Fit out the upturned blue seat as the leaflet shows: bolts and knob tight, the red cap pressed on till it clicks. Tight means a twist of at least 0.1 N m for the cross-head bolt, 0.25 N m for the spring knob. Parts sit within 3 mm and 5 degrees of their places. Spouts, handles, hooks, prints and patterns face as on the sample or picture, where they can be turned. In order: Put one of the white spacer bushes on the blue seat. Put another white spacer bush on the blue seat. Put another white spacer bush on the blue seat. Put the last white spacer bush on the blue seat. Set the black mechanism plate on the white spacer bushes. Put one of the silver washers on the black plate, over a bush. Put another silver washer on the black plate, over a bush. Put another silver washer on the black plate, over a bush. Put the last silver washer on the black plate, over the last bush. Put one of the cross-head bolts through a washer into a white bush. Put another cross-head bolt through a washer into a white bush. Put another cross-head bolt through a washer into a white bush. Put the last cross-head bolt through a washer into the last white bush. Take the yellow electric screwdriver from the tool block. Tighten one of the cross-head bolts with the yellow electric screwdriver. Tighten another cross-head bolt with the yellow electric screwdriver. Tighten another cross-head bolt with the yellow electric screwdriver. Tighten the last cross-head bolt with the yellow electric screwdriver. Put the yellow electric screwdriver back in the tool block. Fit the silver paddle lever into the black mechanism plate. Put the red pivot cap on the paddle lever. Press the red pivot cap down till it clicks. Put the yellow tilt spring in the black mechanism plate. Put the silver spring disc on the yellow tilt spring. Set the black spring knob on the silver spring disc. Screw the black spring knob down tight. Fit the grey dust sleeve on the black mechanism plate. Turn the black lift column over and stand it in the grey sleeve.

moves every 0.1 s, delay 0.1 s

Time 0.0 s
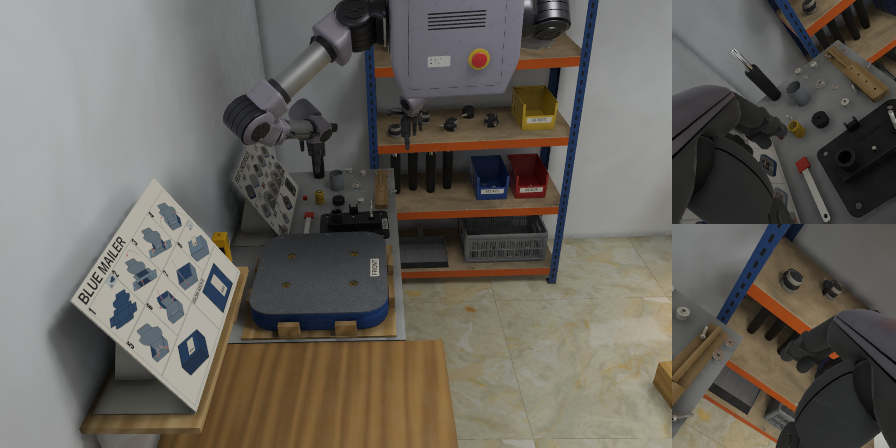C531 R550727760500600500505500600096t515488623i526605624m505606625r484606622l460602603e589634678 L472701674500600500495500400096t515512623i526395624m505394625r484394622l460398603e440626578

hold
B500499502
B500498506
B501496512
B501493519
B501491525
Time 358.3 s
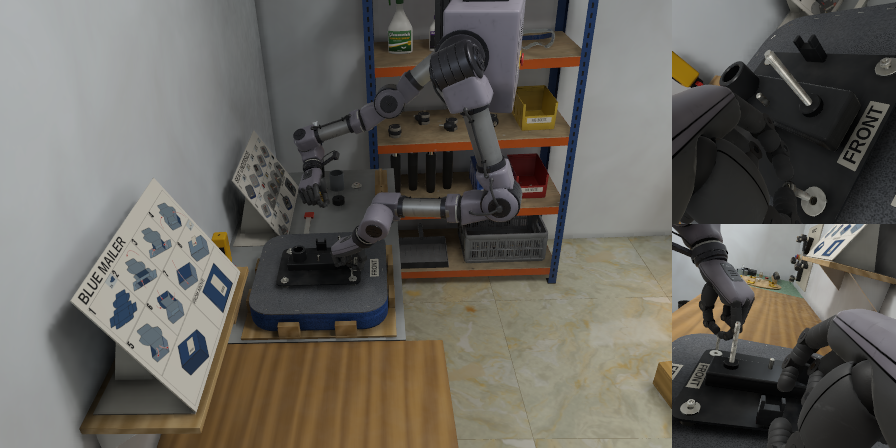C531 R474737663530584455467465413011t515528608i522564610m505543574r489540566l473538559e531663694 L492753600500600500584500445000t515467608i521447609m505455563r488457556l472460551e589687573

L500504500
L500503500
L500504500
L500503500
L500503500t501494497i500505498
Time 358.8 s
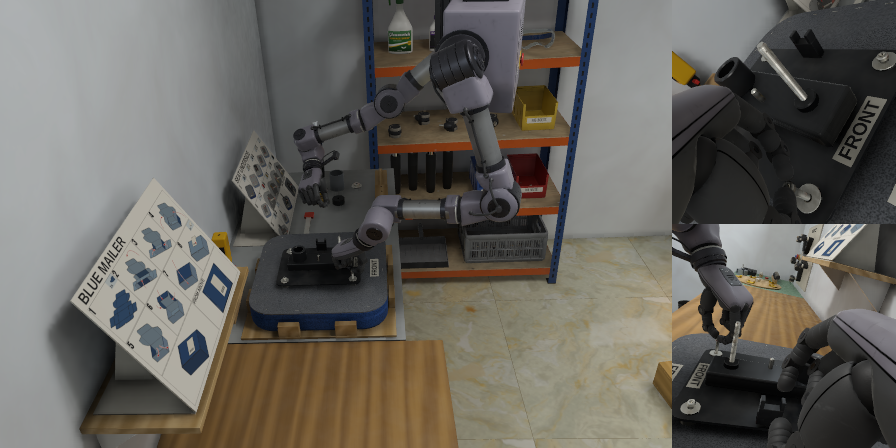C531 R474737663530584455467465413011t515528608i522564610m505543574r489540566l473538559e531663694 L493755600500600500584500445000t515467608i521447609m505455563r488457556l472460551e589687574

L500503500
L500503500
L500503500499500500500
L500504501498500500500
L500505501497500500500
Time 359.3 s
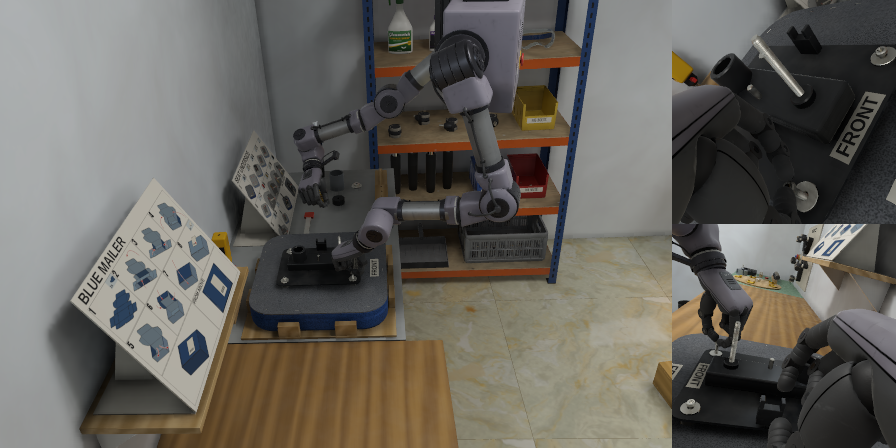C531 R474737663530584455467465413011t515528608i522564610m505543574r489540566l473538559e531663694 L493757601500600500584500445000t515466608i521447610m505455563r488457556l472460551e589687574

L500505501
L500505501498500500500
L500505500
L500505500
L499504500
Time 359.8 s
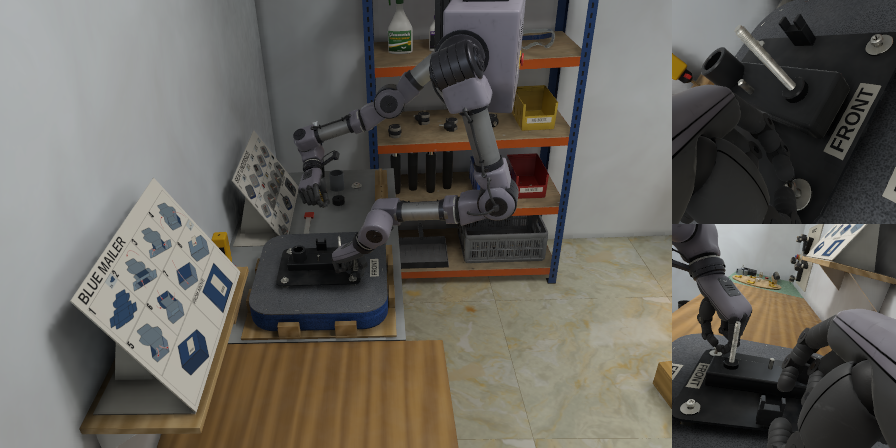C531 R474737663530584455467465413011t515528608i522564610m505543574r489540566l473538559e531663694 L493760601500600496584498445000t515466608i521447610m505455563r488457556l472460551e588688577

hold
L500500500
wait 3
L499500500
hold
Lt501495498
R500502506502502499500 Lt501498499i500502499
R501505515504505497500 Lt500501500i500499500
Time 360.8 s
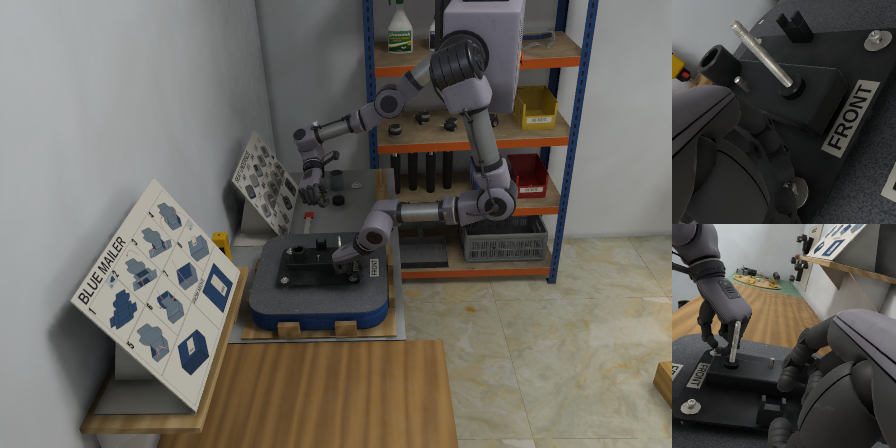C531 R474737663530584455467465413011t515528608i522564610m505543574r489540566l473538559e531663694 L492760601500600496584498445000t515467608i521448610m505455563r488457556l472460551e588688577

R503509524506508496500
R503511530507510495500 Lt500501500
R504512534509511494500 L500496500t500501500i500498500
R505512540510513494500 L500491500t500503500i501495500m500501503r500501503l500501502
R508511541510514494500 L499484500t500506500i501491500m500501506r500501505l500501504
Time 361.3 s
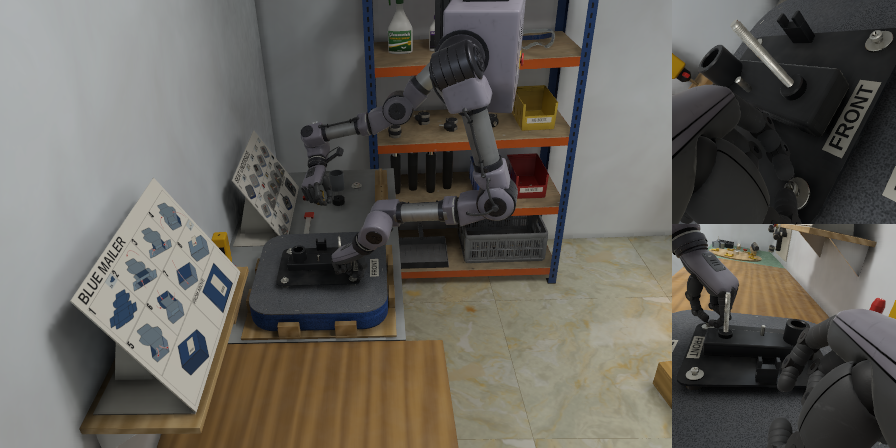C531 R476742676530587460452478415011t515528608i522564610m505543574r489540566l473538559e539671697 L492760601500600496584498445002t515468608i521446610m505455563r488457556l472460551e588688577

R510509540510514494500 L497477501500499500500t500507500i501489500r500501505l500501504
R511507539510514494500 L487471501500498500500m500500506r500501506l500501505
R512505539510514494500 L477468503501498500500t500501500m500500506r500501505l500501504
R513503539510514495500 L469465503501497500500t500499500i500499500r500501504l500501503
R513501538510514496500 L467465503500496500500t500498500l500501502
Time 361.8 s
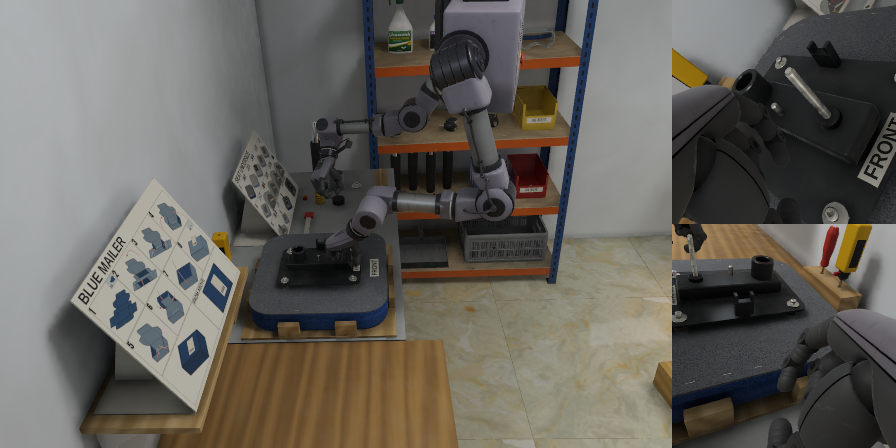C531 R482746698531589468429500429011t515528608i522564610m505543574r489540566l473538559e552680702 L487747602500600497585499447014t515475608i523434610m505457571r489459564l473462557e585689577

R516499537510515496500 L467464503500496500500r500500501
R517497536510515496500 L468464504500497500500r500500501
R518495535510515497500 L467463504500497500500
R518492535510515498500 L466464504500497500500
R519489533509515498500 L467469504500497500500
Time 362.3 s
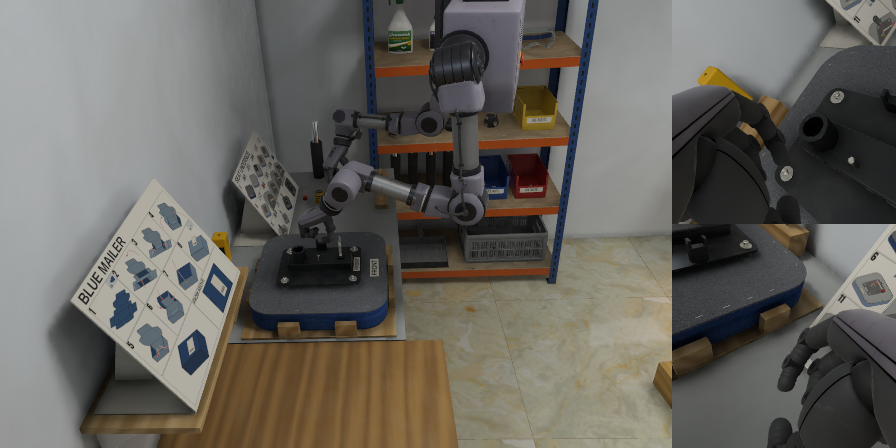C531 R490746716531592475415515450011t515528608i522564610m505543574r489540566l473538559e567686707 L471730604500600497588499452013t515473608i523434610m505457574r489460566l473463559e568692580

R520486531509515499500 L468477503501496500500
R521483529509515500500 L470486503501496500500
R521480527509515501500 L475495502
R521477525509515502500 L484499502500499500500
R522474523509516503500
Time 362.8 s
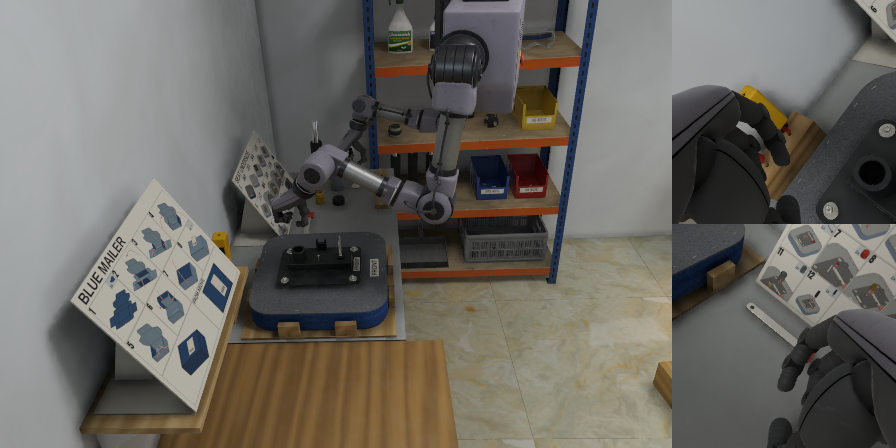C531 R502737735525595484404523483011t515528608i522564610m505543574r489540566l473538559e584689712 L453717606501600498591499458013t515473608i523434610m505457574r489460566l473463559e550692583

R523469519508516504500
R522466515508515505500 L501501500
R521462511507514507500
R522458507506513508500
R520461502505511508500
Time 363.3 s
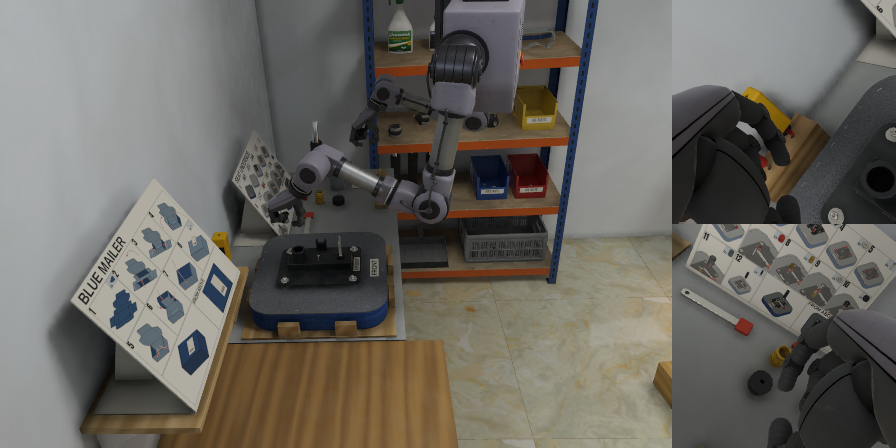C531 R513719745513599494402514515011t515528608i522564610m505543574r489540566l473538559e604688718 L451717607500600498591499458013t515473608i523434610m505457574r489460566l473463559e548692584

R515466498504509507500
R510474497502506506500
R507481498501504504500
R505490499501502502500
hold
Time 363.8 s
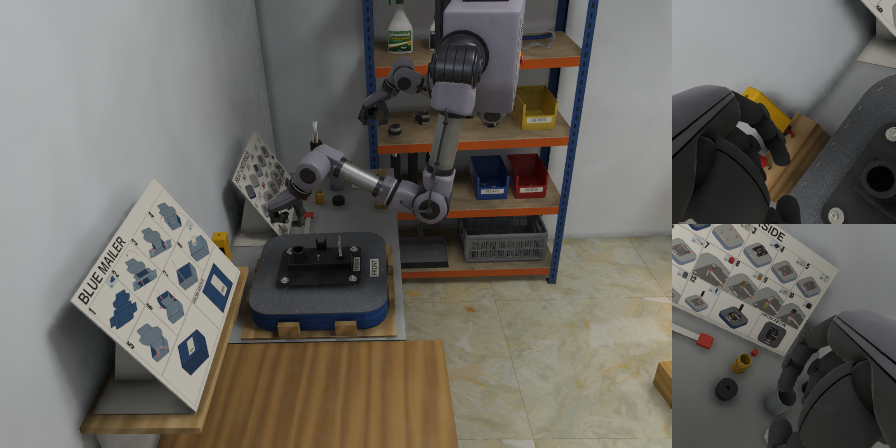C531 R520704744501600499404501529011t515528608i522564610m505543574r489540566l473538559e618684723 L451717607500600498591499458013t515473608i523434610m505457574r489460566l473463559e548692584

hold
hold
R500500500
Lt500501502i500498503m500500502
Lt500508510i501488512m500499516r500501508l500501502
Lt500523516i502473516m500481539r500495532l501503518
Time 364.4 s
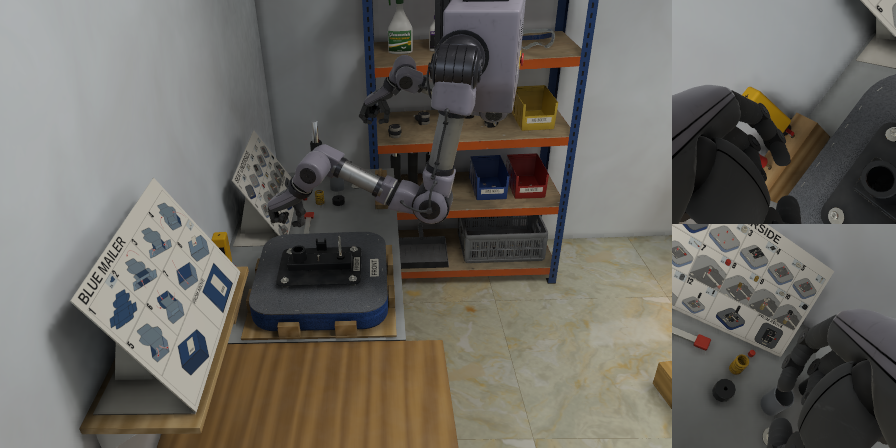C531 R521702744500600500405500530011t515528608i522564610m505543574r489540566l473538559e619683723 L451717607500600498591499458014t515474609i523433612m505457575r489460566l473463559e548692584

Lt500530513i503469511m500450547r498464553l497484542
Lt500529505i502477502m500442533r495436545l490449545
Lm500462512r495441522l487436525
Lt500509498i501495498m500480500r497471502l491455503
Lm500491499r499488498l496482495
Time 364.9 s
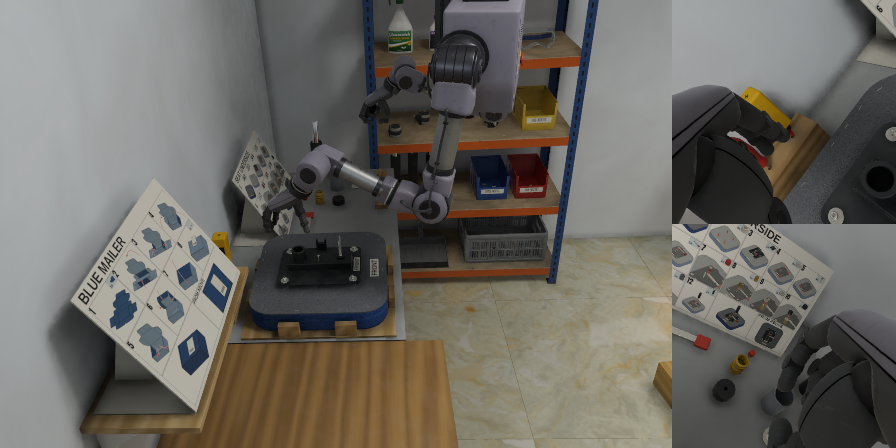C531 R521702744500600500405500530011t515528608i522564610m505543574r489540566l473538559e618683723 L451717607500600498591499458093t515509624i525400626m505402626r485405624l465420610e548692584

Ll498492496
B501499501
B504493506
B510482514
B517469524
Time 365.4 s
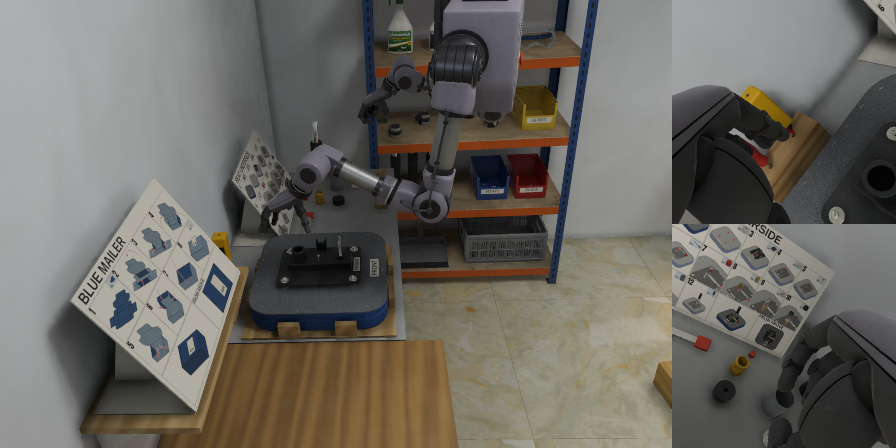C531 R519702745500600500404500529011t515528608i522564610m505543574r489540566l473538559e618683724 L451717607500600498591499459096t515512623i525399626m505393625r484394622l460398603e548692585

B524458533
B529451539
B531447543
B531448542
B531449542
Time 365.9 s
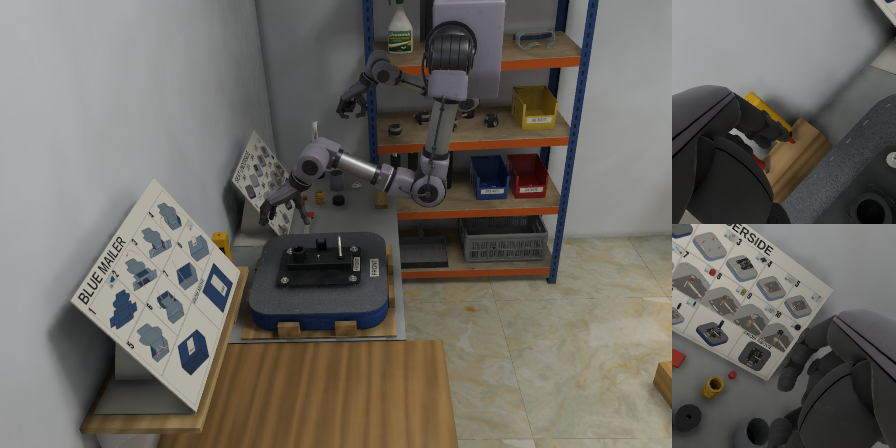C531 R501702761500600500402500518011t515528608i522564610m505543574r489540566l473538559e601684751 L450717615500600499596499470096t515512623i525399626m505393625r484393622l460398603e549692605

B527455537
B522462531
B516472523
B510483514
hold
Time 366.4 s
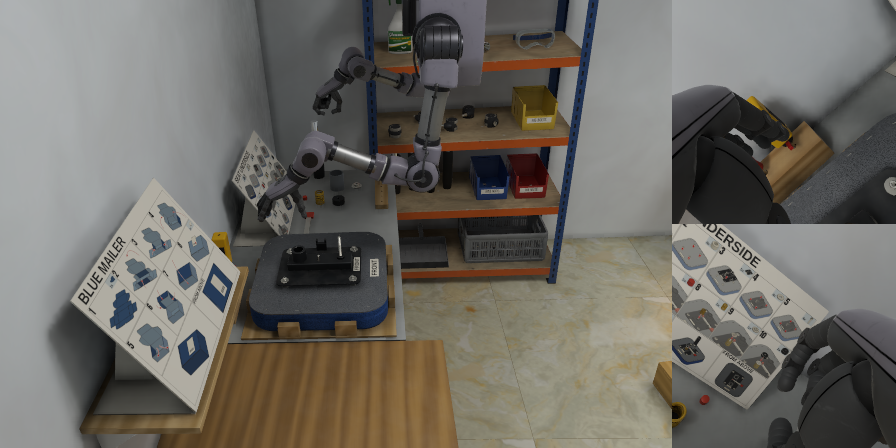C531 R478702775500600500400500504011t515528608i522564610m505543574r489540566l473538559e579684778 L447717624501600499599499484096t515512623i525399626m505393625r484393622l460398603e547692626

hold
hold
hold
hold
hold
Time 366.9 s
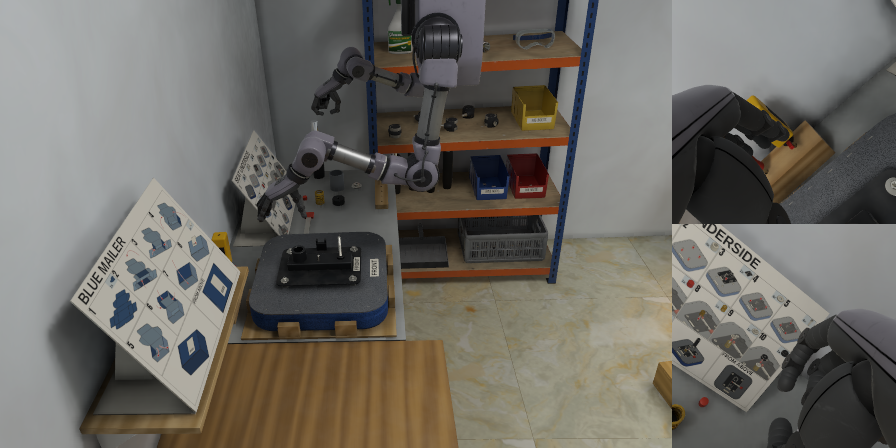C531 R478702774500600500400500504011t515528608i522564610m505543574r489540566l473538559e578683779 L447717623501600498599499484096t515512623i525399626m505393625r484393622l460398603e547692627

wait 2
L491500498500499500500t500493502i500499500m500502501r500502500l500501501
L480500497500498500500t500490502i500502500m500506501r500505500l501504502
L470499495500497500500t500487501i499506499m500509500r501508500l501506503
L465500494500496500500t500488500i499509499m500511499r501510500l502507503
L459500493501496501500t500490500i499509500m500511500r501510500l501505503
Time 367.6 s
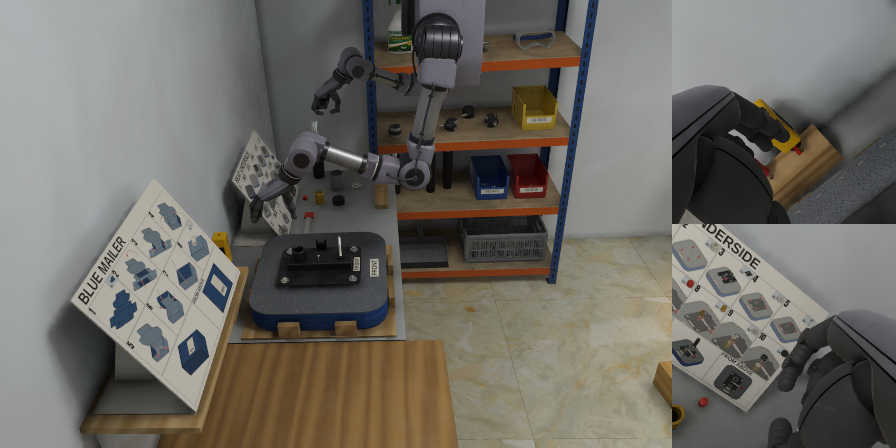C531 R478702775500600500400500504011t515528608i522564610m505543574r489540566l473538559e578683780 L439717623501600499599499486087t515503625i525402626m505399626r484399622l461401605e540690627

L456499493501496501500t500495500i499509500m500511500r501510500l501505502
L455499492500495501500t500495500i499506500m500505500r501510500l501506503
L455500492500495501500i500504500m500505500r500505500l502508502
L456500494500496501500t500496500i500500501m500501500r500504500l501507501
L460501495500496501500t500493500i500502500m500502500
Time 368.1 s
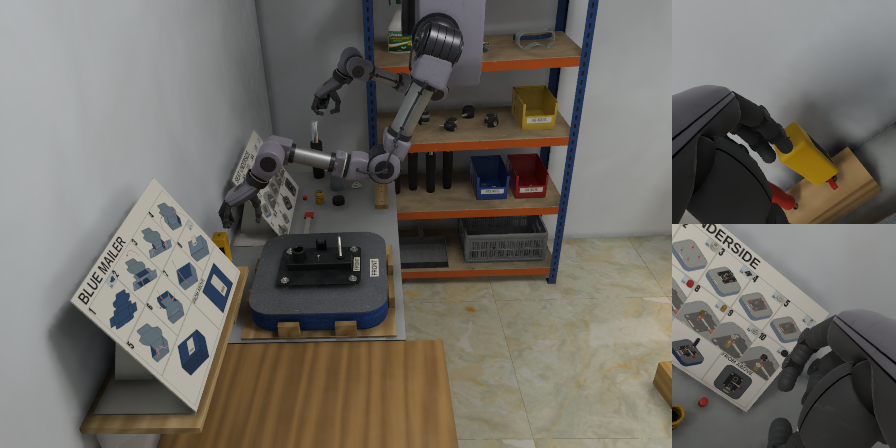C531 R478702775500600500400500504011t515528608i522564610m505543574r489540566l473538559e578683779 L416717619501600500600499495064t515492624i524414625m505412625r486414622l463411609e518683627

L466503499t500499500m500502500l500501500
L472506502t500498500i500501500
L480506504t500503500i500500499
L488504503i500500499m500501500
L495502502i500501500
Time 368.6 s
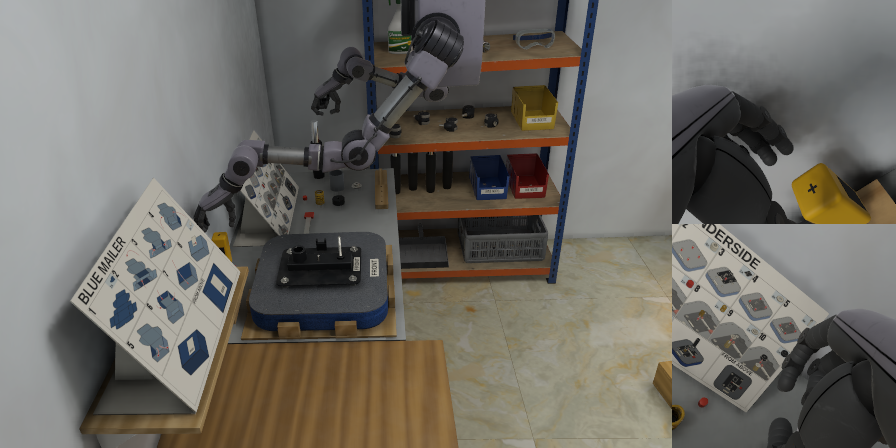C531 R478702775500600500400500504011t515528608i522564610m505543574r489540566l473538559e578683779 L399719619500600500600500498058t515488624i524415626m505415625r486415622l464415609e503672629

hold
L500500500
hold
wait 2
L500507499500499500500i500499500
L500514499
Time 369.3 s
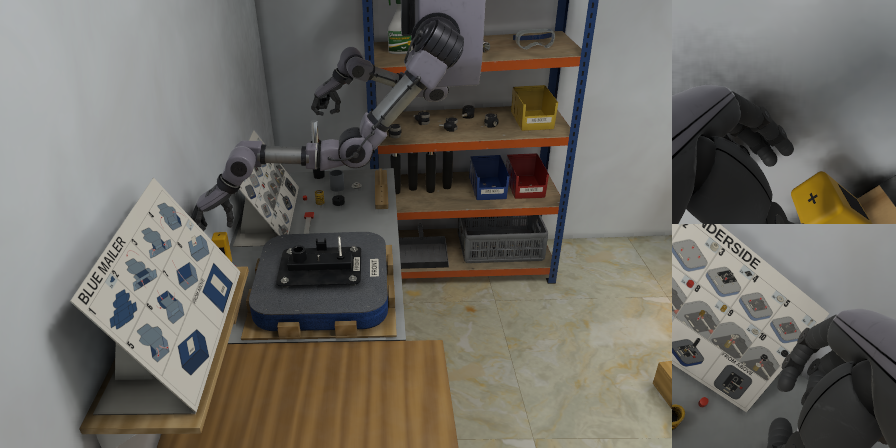C531 R478702775500600500400500504011t515528608i522564610m505543574r489540566l473538559e578683780 L398720620500600500600500498059t515490624i524416626m505416625r486415622l464415609e501671630

L501522500500499500500
L500527500
L500530500
L500529500
L501527500
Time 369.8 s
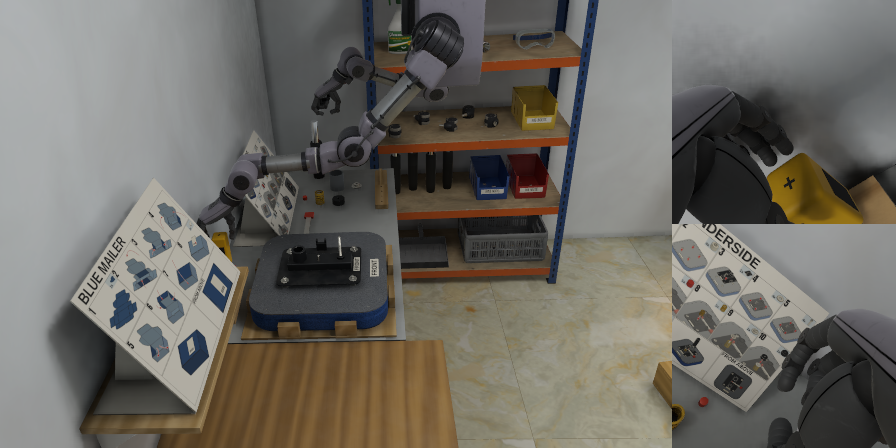C531 R478702775500600500400500504011t515528608i522564610m505543574r489540566l473538559e578683780 L398732620500600500600500499060t515490624i524416626m505416625r486415622l464415609e500670630

L500523500
L500517500
L500510500
hold
L500501500
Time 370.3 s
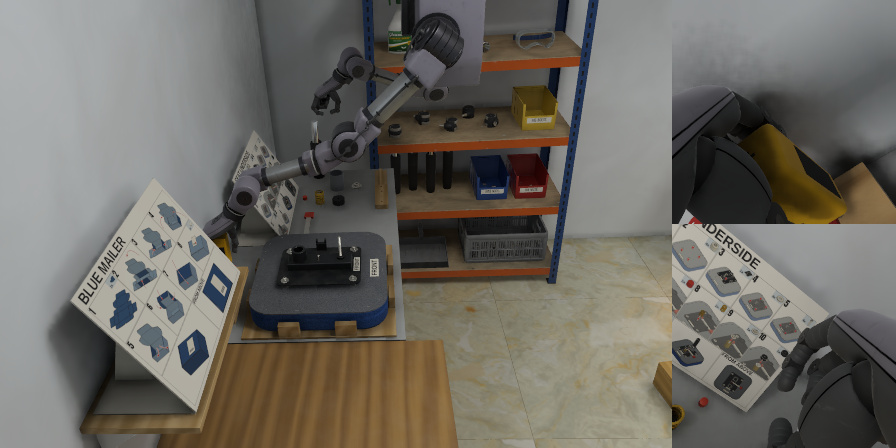C531 R478702775500600500400500504011t515528608i522564610m505543574r489540566l473538559e578683780 L398742620500600500600500499060t515490624i524416626m505416625r486415622l464415609e497667631

hold
hold
L500500500t500497500i500503500m500504500r500503500l501504500
Lt500495500i500505500m500505500r500505500l501505500
Lm500505500l501505500
Lt500496500i500505500m500505500r500505500l501505500
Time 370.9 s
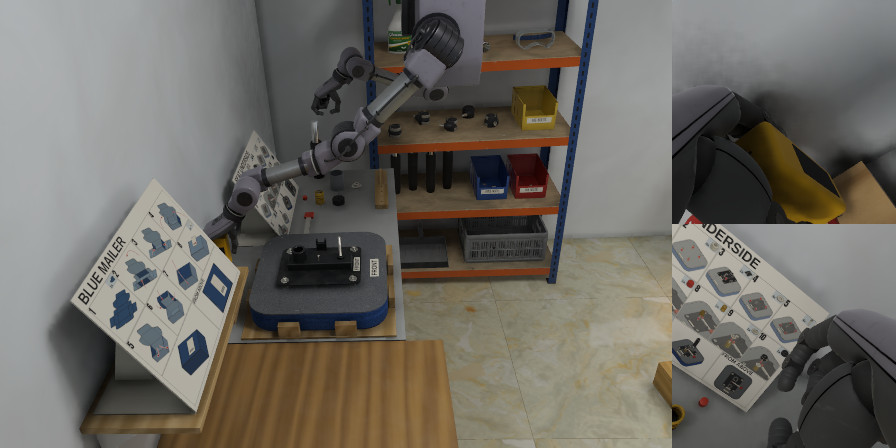C531 R478702775500600500400500504011t515528608i522564610m505543574r489540566l473538559e578683780 L398743620500600500600500499055t515488624i524418626m505419625r486418622l465419609e497667631

Lt500496500i500505500m500505500r500505500l501505500
Lt500496500i500505500m500505500r500505500l501505500
Lt500496500i499505500m500505500r500505500l501505500
Lt500496500i499506500m500505500r500505500l501505500
Lt500496500i499506500m500499500r500505500l501505500
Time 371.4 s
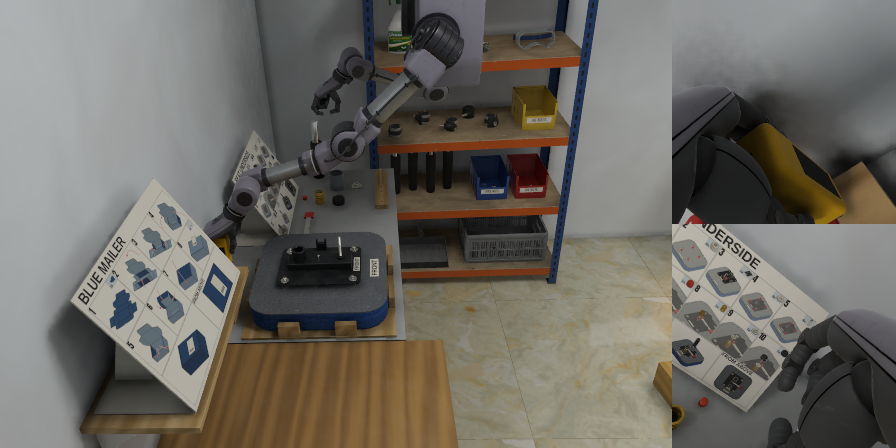C531 R478702775500600500400500504011t515528608i522564610m505543574r489540566l473538559e578683780 L398743620500600500600500499041t515482625i523426626m505426626r487426622l467427609e497667631

Lt500493499i500504499m500502499r500506500
Lt502476494i499511497m500507498
Lt504462486i498520494m500511497
Lt505458483i498523493m500512496
Li498525492m500515495l500501500
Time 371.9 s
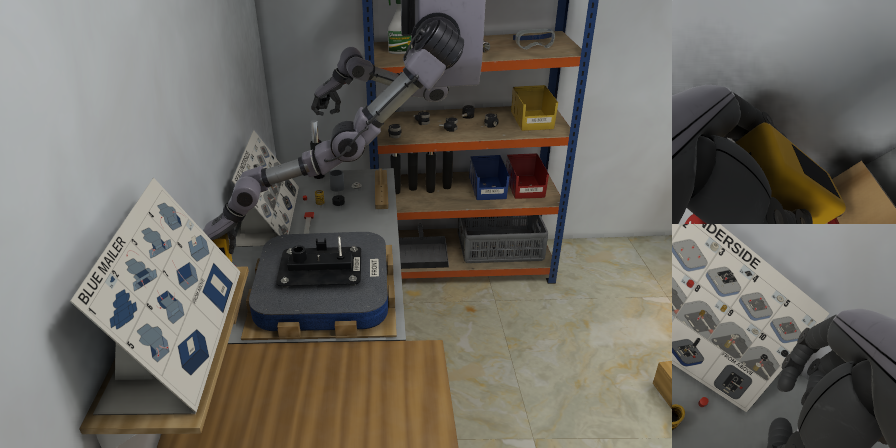C531 R478702775500600500400500504011t515528608i522564610m505543574r489540566l473538559e578683780 L398743620500600500600500499036t515478624i523427625m505426625r487433622l467431609e497667631

Lr500502500l500502500
hold
Lr500501500
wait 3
L500497500
L500492500
L499483500
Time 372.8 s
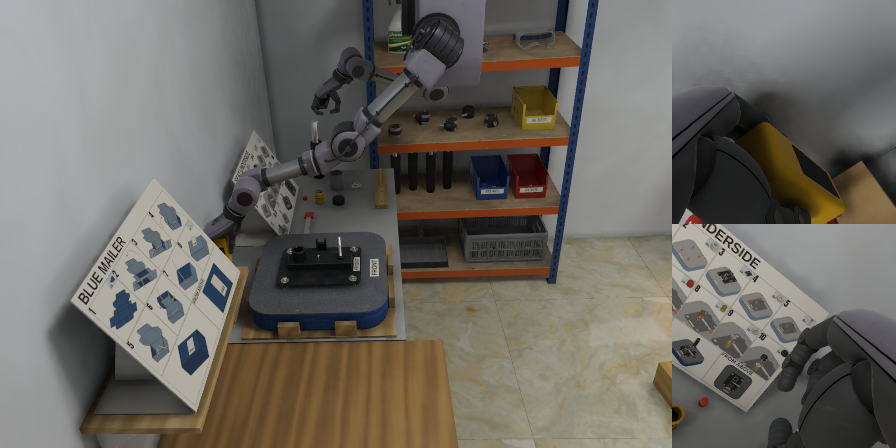C531 R478702775500600500400500504011t515528608i522564610m505543574r489540566l473538559e578683780 L398743620500600500600500499036t514477624i523427625m505426625r488434622l468433609e497667631

L499475499
L499467499
L500461500
L499456500
L499453500
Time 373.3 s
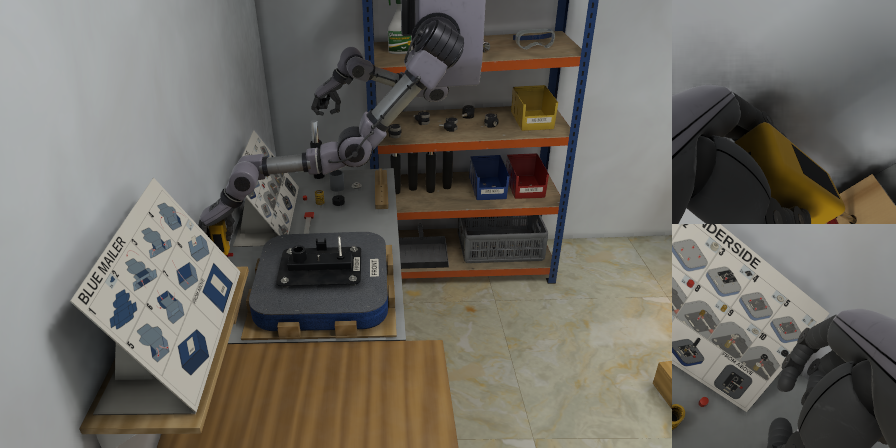C531 R478702775500600500400500504011t515528608i522564610m505543574r489540566l473538559e578683780 L398729620500600500600500500036t514477624i523427625m505426625r488434622l468433609e501671630

L503469499500502500500
L509495497500505500500
L516513494500508499500
L521509493500511500500
L520500493500511500500t507460483i498526492
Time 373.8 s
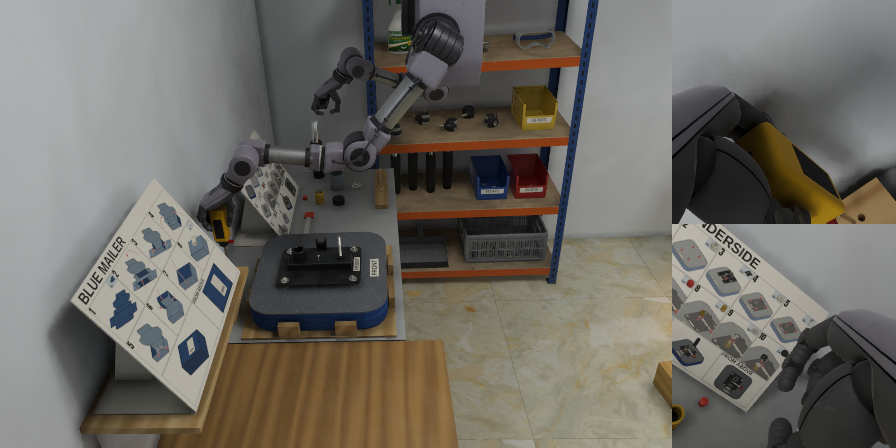C531 R478702775500600500400500504011t515528608i522564610m505543574r489540566l473538559e578683780 L402719618500600500600500493036t514477624i523427625m505426625r488434622l468433609e505674628

L517499494500509500500
L511499496500506500500
hold
hold
hold
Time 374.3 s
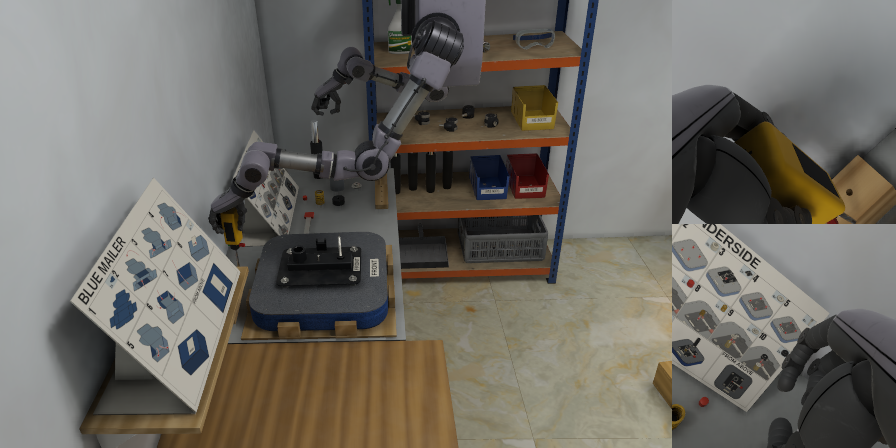C531 R478702775500600500400500504011t515528608i522564610m505543574r489540566l473538559e578683780 L409719616500600499598500479036t515477624i523427626m505426625r488434622l468433609e512678622

R500498500 L500497500
R500492500e500492500 L500491500e500491499
R499483500e500483499 L499482500e500482499
R499477500e500478500 L499475499e499477499
R500474500e499477503 L500473499e499478498
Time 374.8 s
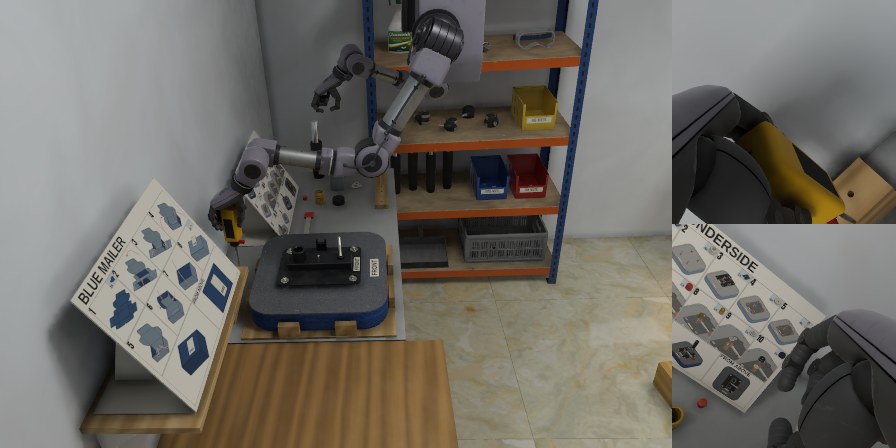C531 R478699775500600500400500504011t515528608i522564610m505543574r489540566l473538559e577680780 L409717616500600500598500479036t515477624i523427626m505426625r488434622l468433609e511675622

R500475500e499478503 L500475500e499479499
R499477500e499479501 L499476500e499478499
R500480500e500479499 L499478500e500479499
R500482500e501480498 L500480500e500479499
R500486500e502482496 L500486500e501480500
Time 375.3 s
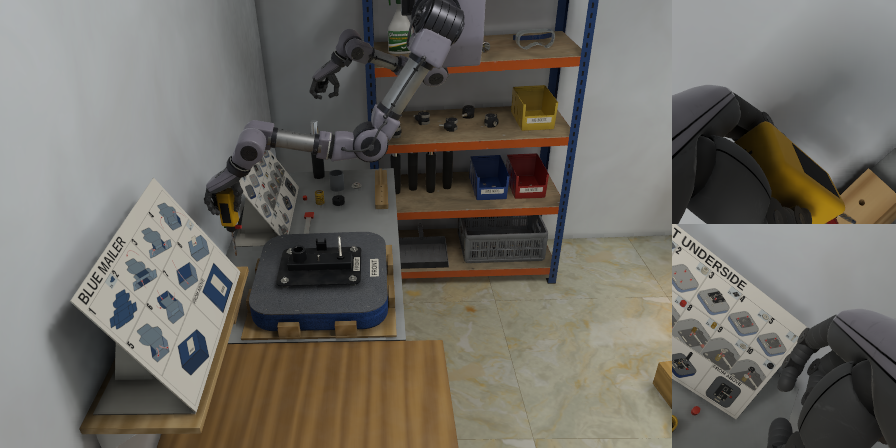C531 R478685775500600500400500504011t515528608i522564610m505543574r489540566l473538559e577668781 L409703615500600500598500479036t515477624i523427626m505426625r488434622l468433609e511663622

L500494500
hold
hold
hold
hold
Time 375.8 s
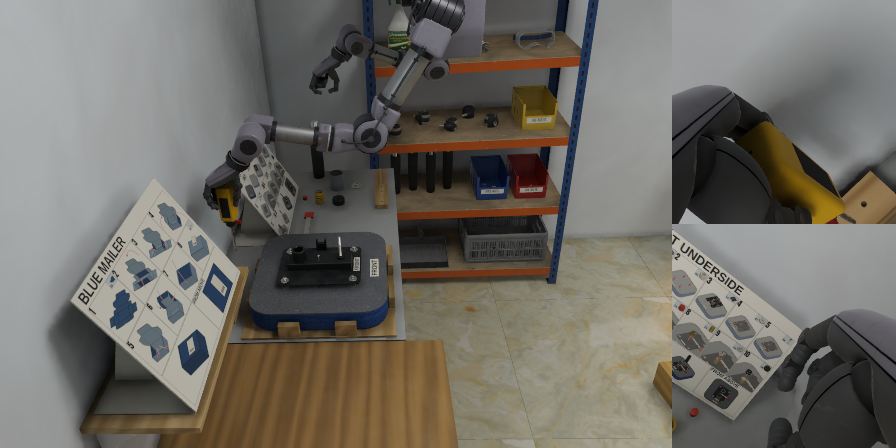C531 R478682775500600500400500504011t515528608i522564610m505543574r489540566l473538559e578663780 L409700616500600500598500479036t515477624i523427626m505426625r488434622l468433609e512658622

L507498498501504500500
L514498495501508500500
L521499492500511500500
L525499491500514500500
L530499490500516500500
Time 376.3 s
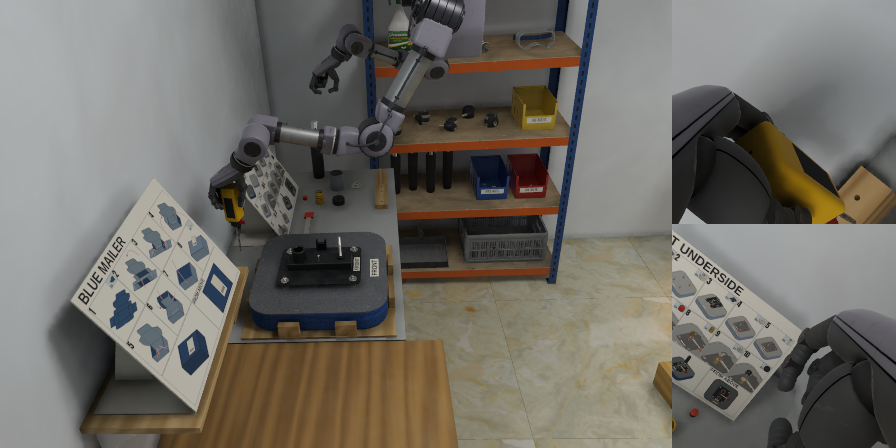C531 R478682775500600500400500504011t515528608i522564610m505543574r489540566l473538559e578663780 L414699614500600500595500469036t515477624i523427626m505426625r488434622l468433609e516660618

L532498489500517500500
L533499489500517499500
L533499488501517499500
L533499488501517500500
L532501489501517500500
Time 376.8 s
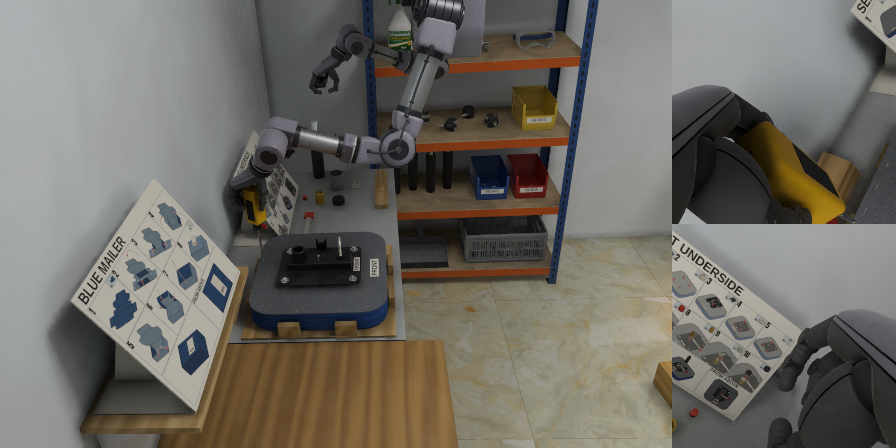C531 R478682775500600500400500504011t515528608i522564610m505543574r489540566l473538559e578663780 L431699608500600500582500442036t515477624i523427626m505426625r488434622l468433609e529662602

L526513491500514499500t507461484m500516495
L518525493500510499500
L509529497501505500500
L503528499
L500522500
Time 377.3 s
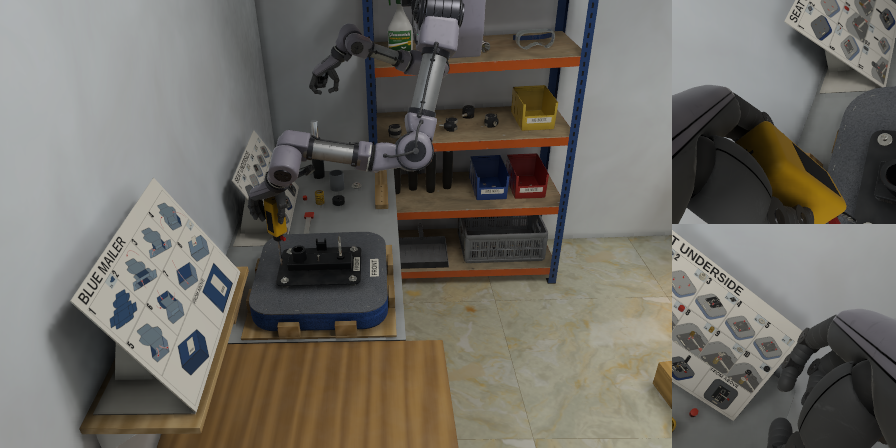C531 R478682775500600500400500504011t515528608i522564610m505543574r489540566l473538559e578663780 L443708603500600500567500426036t517477624i523427626m505427625r488434622l468433609e537660593

L499513500
L499506499
hold
hold
hold
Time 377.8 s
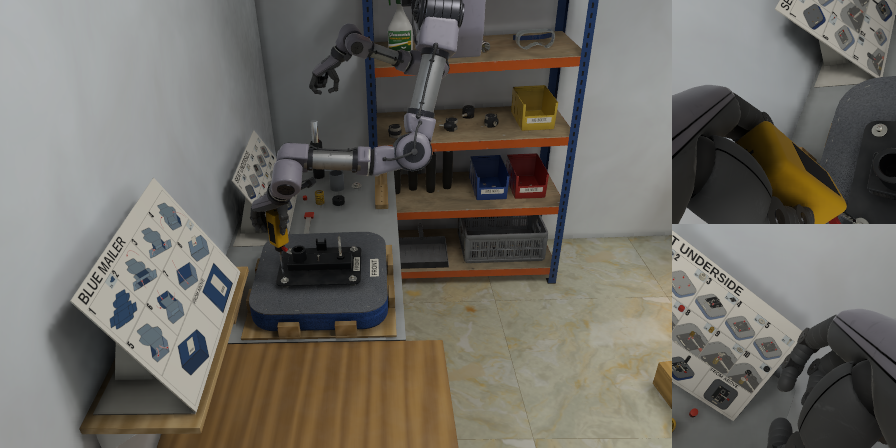C531 R478682775500600500400500504011t515528608i522564610m505543574r489540566l473538559e578663780 L443715603500600501567500426036t517477624i523427626m505427625r488434622l468433609e536661596

Lt504460483
hold
hold
L502500498
L503502497
L502502497
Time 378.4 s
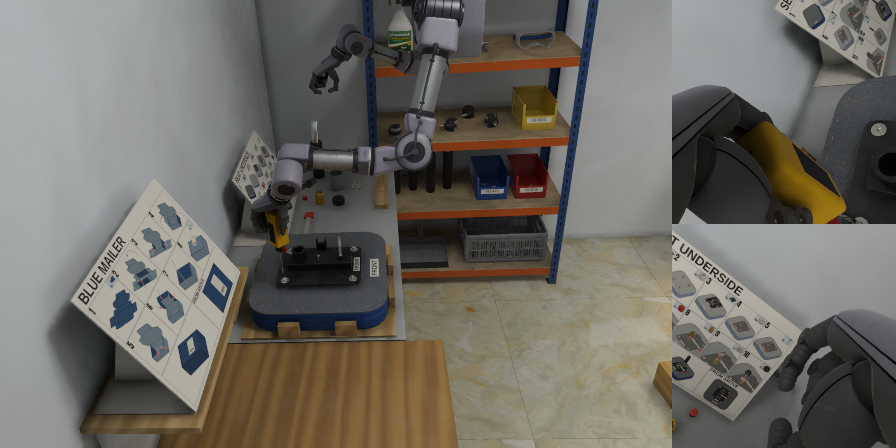C531 R478682775500600500400500504011t515528608i522564610m505543574r489540566l473538559e578663780 L443716603500600501567500426036t516477624i523427626m505427625r488434622l468433609e537661596

L500502499
L499502500
L499502500
L499502500
L500502500
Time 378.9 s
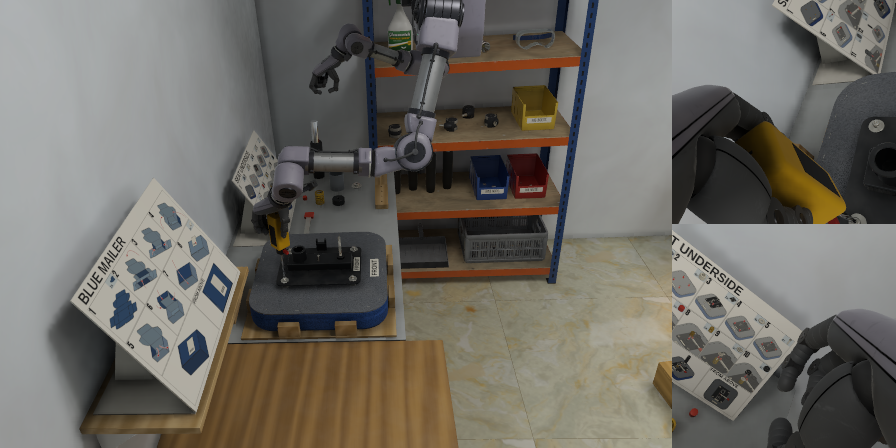C531 R478682775500600500400500504011t515528608i522564610m505543574r489540566l473538559e578663780 L444717602500600501567500426036t516477624i523427626m505427625r488434622l468433609e537661596

L500501500
hold
hold
L500501500t504461484
L500502500
L500503500
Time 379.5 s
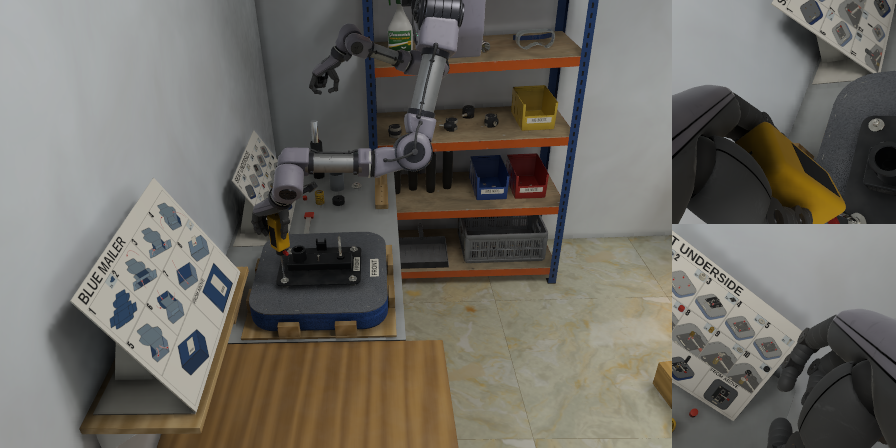C531 R478682775500600500400500504011t515528608i522564610m505543574r489540566l473538559e578663780 L444718602500600501567501426036t515477624i523427626m505427625r488434622l468433609e537662596

hold
L501504500500501499500
hold
L502504501
hold
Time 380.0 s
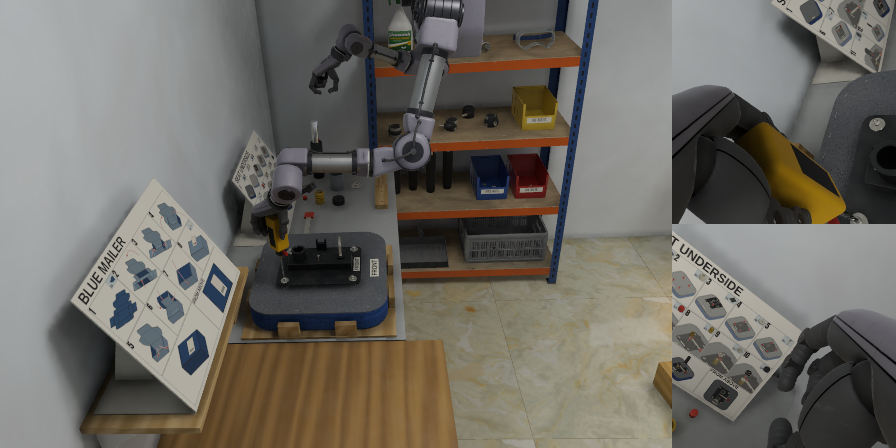C531 R478682775500600500400500504011t515528608i522564610m505543574r489540566l473538559e578663780 L443718602500600501566501425036t515477624i523427626m505427625r488434622l468433609e536661596

L502505501
L502505500
hold
L503505500500501500500
hold
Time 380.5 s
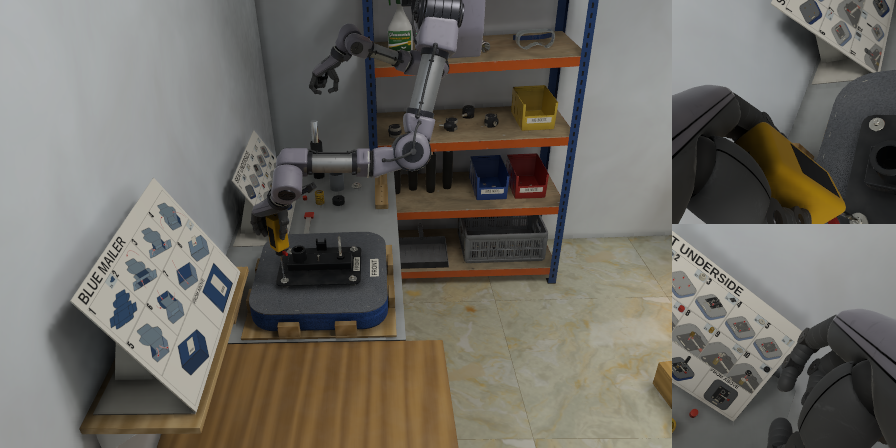C531 R478682775500600500400500504011t515528608i522564610m505543574r489540566l473538559e578663780 L443719602500600501566500425036t514477624i523427626m505426625r488434622l468433609e536662596

hold
hold
hold
hold
L502505501
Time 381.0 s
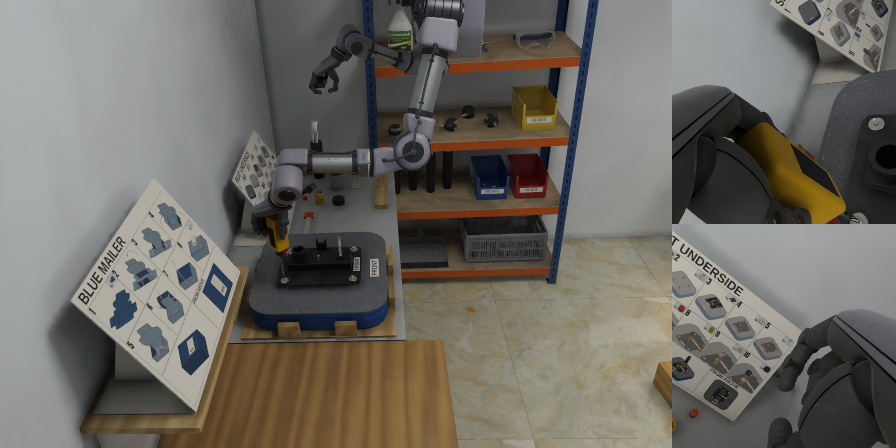C531 R478682775500600500400500504011t515528608i522564610m505543574r489540566l473538559e578663780 L443719602499600501566501424036t514477624i523427626m505426625r488434622l468433609e536661596

Lt506461484
L502505501500501499500
hold
hold
hold
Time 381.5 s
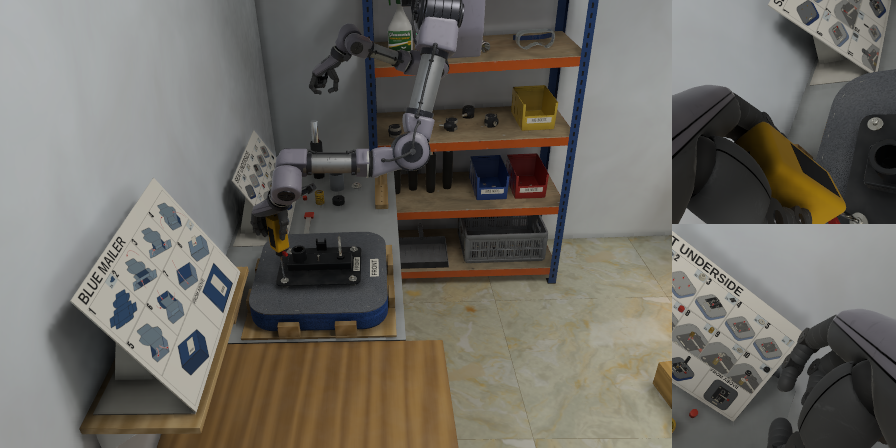C531 R478682775500600500400500504011t515528608i522564610m505543574r489540566l473538559e578663780 L443719602500600501565501424036t515477624i523427626m505427625r488434622l468433609e536661596

hold
hold
hold
hold
L502505500
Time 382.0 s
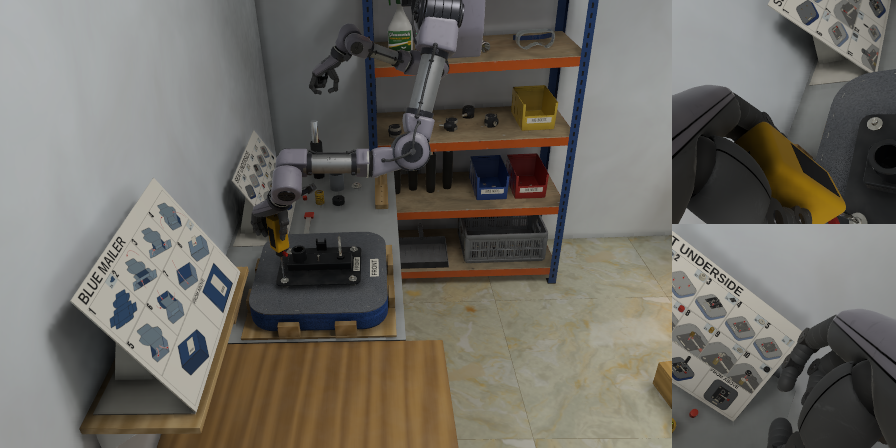C531 R478682775500600500400500504011t515528608i522564610m505543574r489540566l473538559e578663780 L443719602500600501565501424036t515477624i523427626m505427625r488434622l468433609e536661596

L502505500500501500500
hold
hold
hold
hold
